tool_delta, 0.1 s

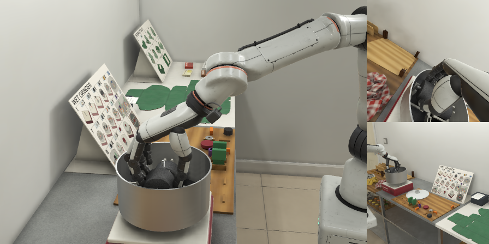R -51 530 851, -4 100 -5, -99 -3 13, 61, tips 20 26 177, 29 107 178, 5 109 178, -18 101 173, -40 104 155. Base. Camera 1541, 0 41 91, 100 -1 0

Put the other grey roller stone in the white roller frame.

R500499499501504501485t503535492i499478496m501486497l500500500 B500500500
